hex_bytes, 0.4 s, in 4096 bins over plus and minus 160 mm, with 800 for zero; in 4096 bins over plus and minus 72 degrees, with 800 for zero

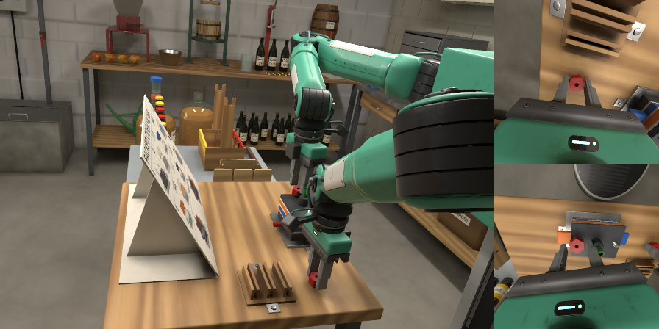R 175 421 892, 0 100 0, 44 0 -90, 38. L 195 508 645, 0 100 -2, -29 2 96, 30. Camera 529, 4 39 92, 99 -10 0

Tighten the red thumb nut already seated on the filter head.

8017F58997FB80347BA77800800800800800800D08
